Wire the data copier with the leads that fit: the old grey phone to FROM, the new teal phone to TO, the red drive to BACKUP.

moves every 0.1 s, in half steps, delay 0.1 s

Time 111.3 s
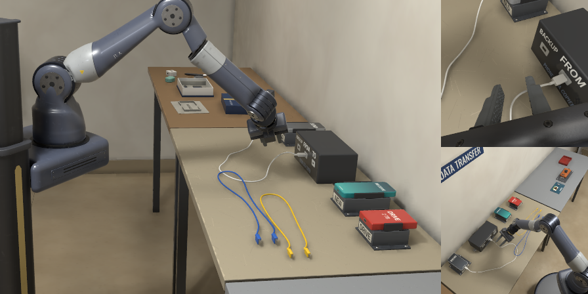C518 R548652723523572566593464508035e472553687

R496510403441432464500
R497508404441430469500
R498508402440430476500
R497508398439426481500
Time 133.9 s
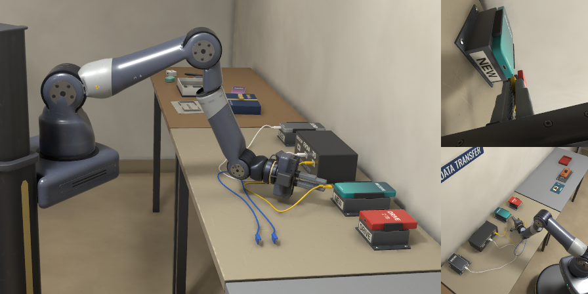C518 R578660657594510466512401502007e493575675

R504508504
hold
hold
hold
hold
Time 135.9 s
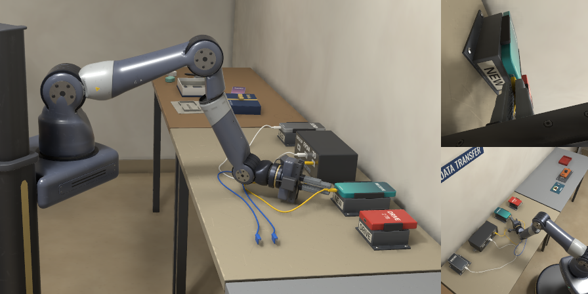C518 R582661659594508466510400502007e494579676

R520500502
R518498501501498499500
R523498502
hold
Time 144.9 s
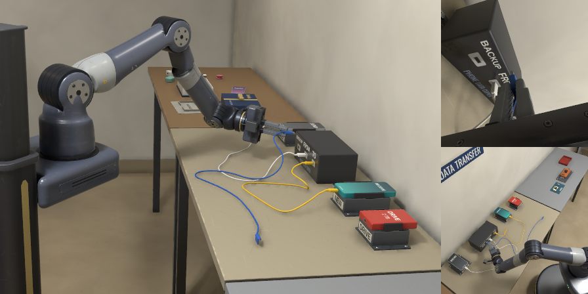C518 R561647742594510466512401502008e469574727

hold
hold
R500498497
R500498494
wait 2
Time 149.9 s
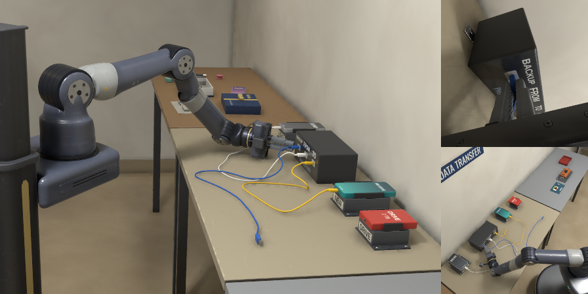C518 R568661748594506466506400500008e472594730

R497498497
hold
hold
hold
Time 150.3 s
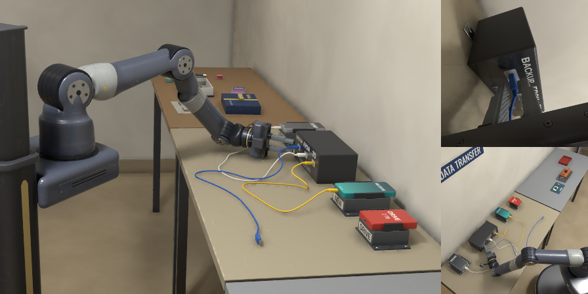C518 R567661748594505466506400501020e471594730

hold
R483496512500500500504
R467484524500500500508
R460448520
R462420503503502500503
R462426470514508500500
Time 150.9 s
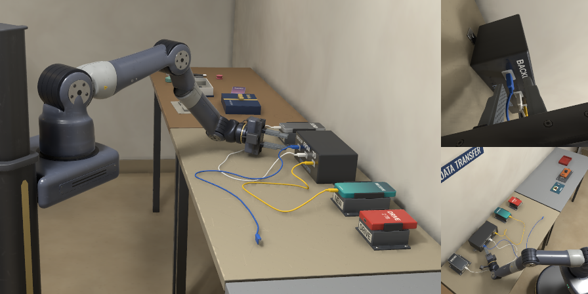C518 R561654752594505466506400500031e467583732

R463456435527516501500
R465484406541524500500
R464502386549532497504
R462510374554540493500
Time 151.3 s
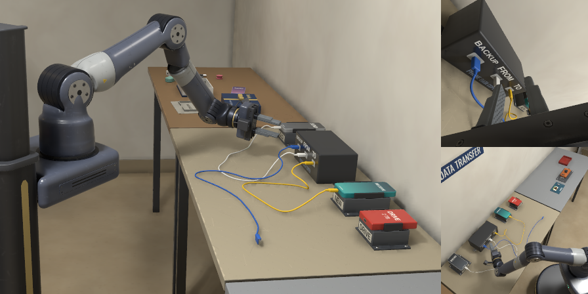C518 R553646737589515456504403476035e466567726

R462512374552544489500
R459512371552548483500
R458512375550550479503
R458510375550552476500
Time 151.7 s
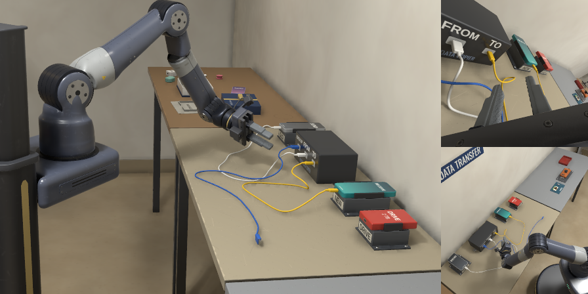C518 R544649710574528438482420442039e468559718

R458510375547556473500
R458510375543560469500
R457510377541564465504
R457510380538566459500
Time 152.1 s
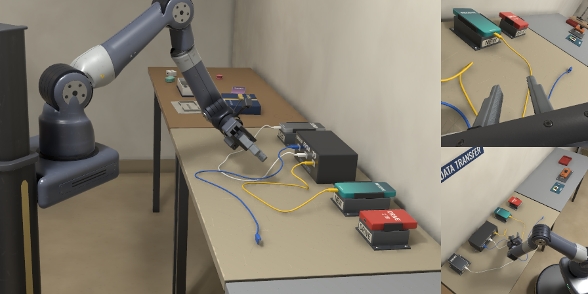C518 R535651683551539423440451436042e472553706

R455510381535570456500
R454510380533574454500
R459508392526568455500
R474506434515544473500
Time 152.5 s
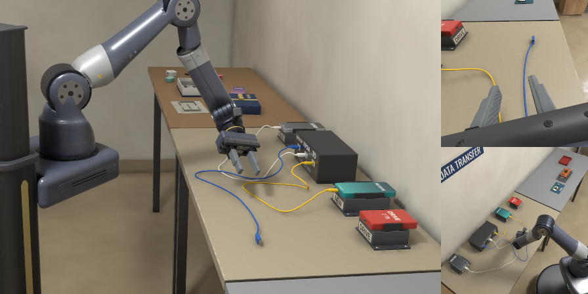C518 R525654654519549415403496476043e477550692

R489502476505516491503
hold
hold
hold
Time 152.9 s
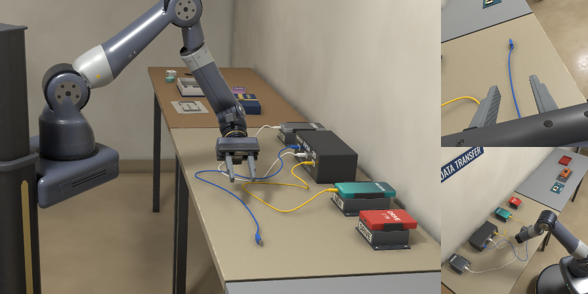C518 R523654651515550415401500483046e477550690

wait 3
R499500501
hold
hold
R500498500
hold
hold
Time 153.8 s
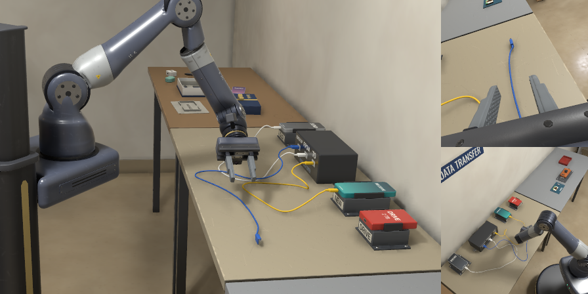C518 R524654652515550415402500483046e477550690

B494495500
B484486500
B473476500
B465469500
B459464500
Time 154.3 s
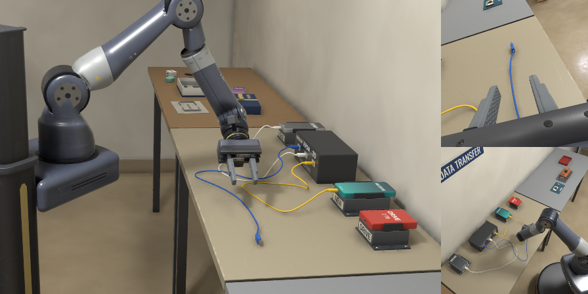C518 R525654641515550415402500483046e480550676

B455461501
B456462501
B460464500
B466470500
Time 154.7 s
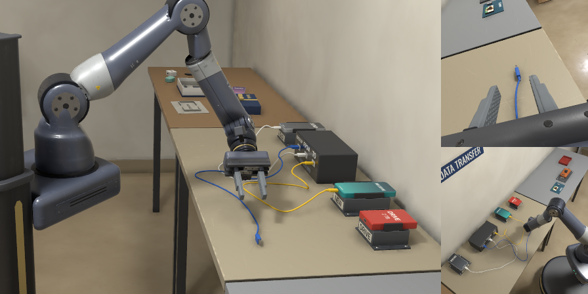C518 R529654616515550415402500482046e484550652

B475478500
B485487500
hold
hold
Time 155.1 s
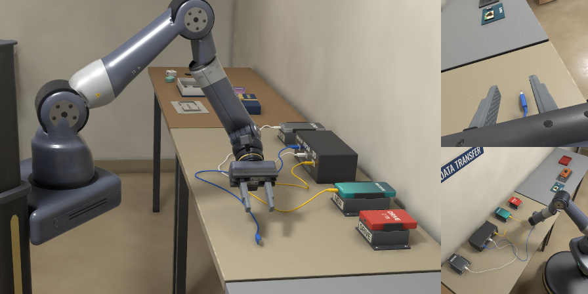C518 R532654603515550415402500482046e485550642

hold
hold
hold
R497524500500500500491
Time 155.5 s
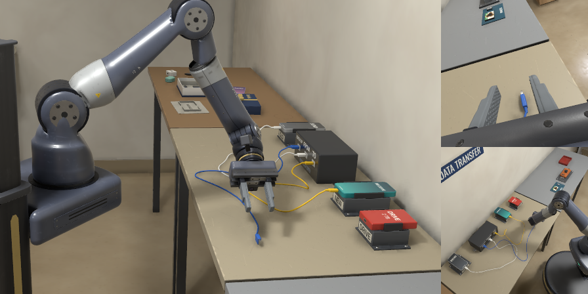C518 R532654604515550415402500482046e485550642

R497548503500498500483
R496558504
R496554502499498499489
R498546496
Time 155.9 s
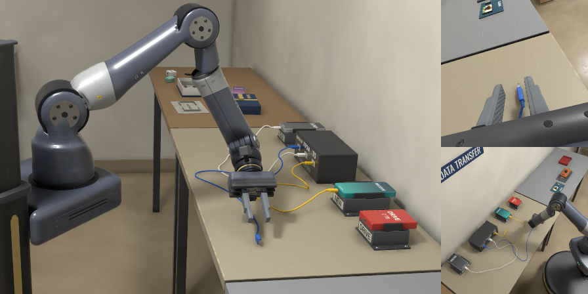C518 R531664605516550415402500482025e490559645

R500534492
R500524492
R500516497
R499508499
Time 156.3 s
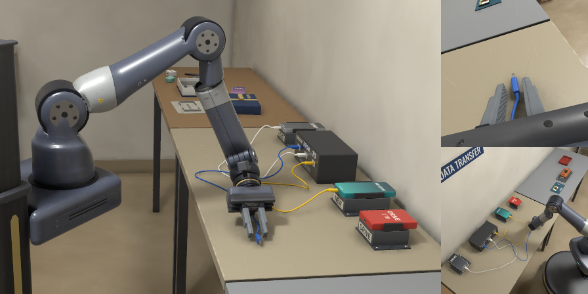C518 R531671603516550415402500481025e493564645

R499502499501500499497
R499498499
R497498500500500500478
hold
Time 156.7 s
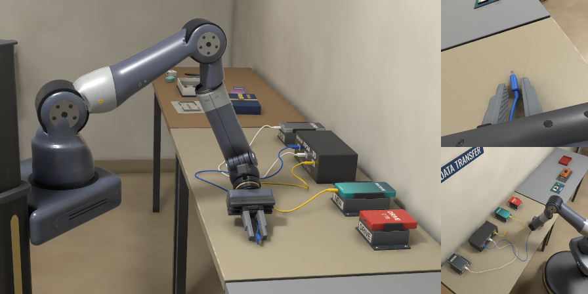C518 R531672603517550415402500481018e493564644

hold
hold
hold
hold
R510462498
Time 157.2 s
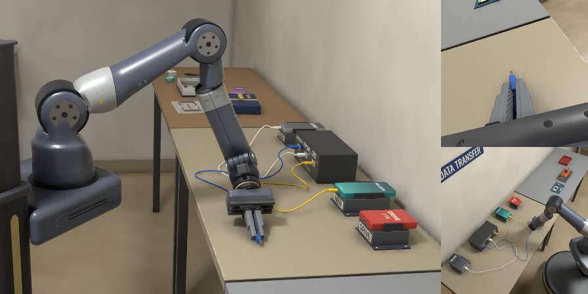C518 R531672603516550415402500481009e493564645

R523430496499496501500
R534436496492480512500
R545458496479460522500
R554476498473448529500
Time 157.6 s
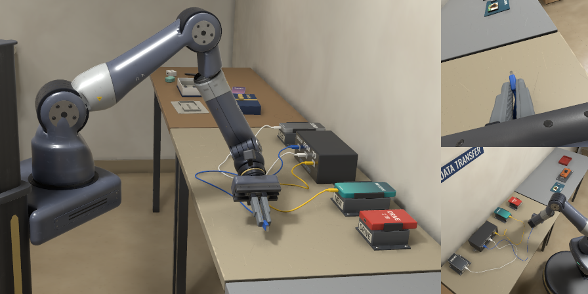C518 R537661603523547415405493471008e490557643

R557482498468444533500
R557484498466444534500
R558484500463444534500
R557484501461446532500
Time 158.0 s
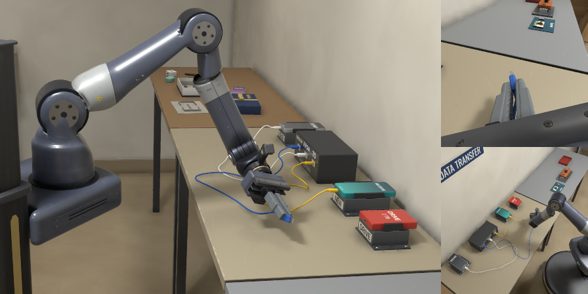C518 R550657602547535419429461442008e491558641

R559484501459448532500
R558484502457450531500
R558482502453450530500
R558482502450452527500
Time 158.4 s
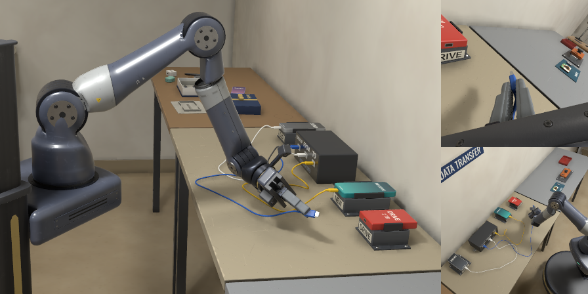C518 R563653603569525432467427440008e493560636

R559484501448452526500
R560484504447454524500
R557482504445456520500
R557482504441458516500
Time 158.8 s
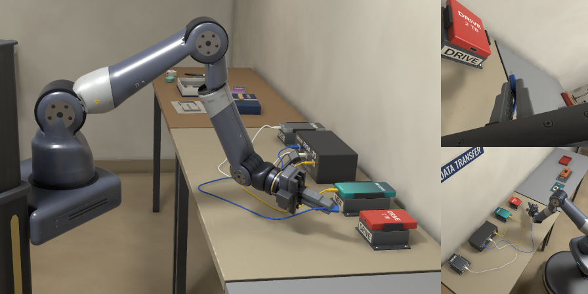C518 R576650604586517451500405469008e496562628

R552484503444462513500
R531490502466476507500
hold
hold
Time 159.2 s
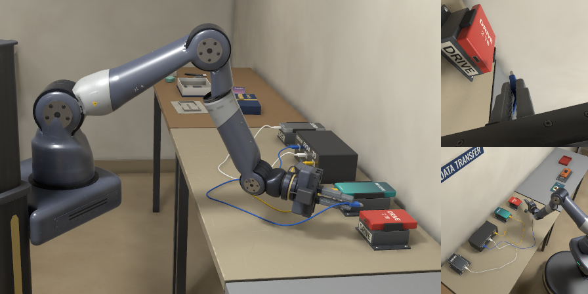C518 R585648604594510467512401502008e497564622

R499498501500500500500
hold
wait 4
R499520510
R498542520
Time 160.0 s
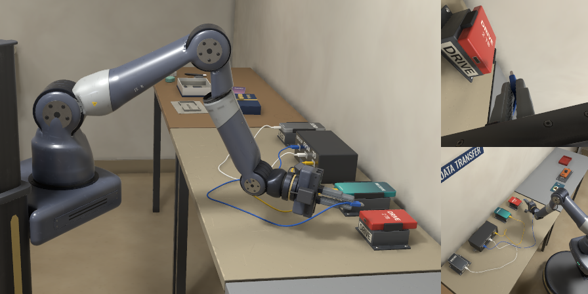C518 R585648604594510467512401502008e498565623

R498552526
R496548524
R501536517
R506520508
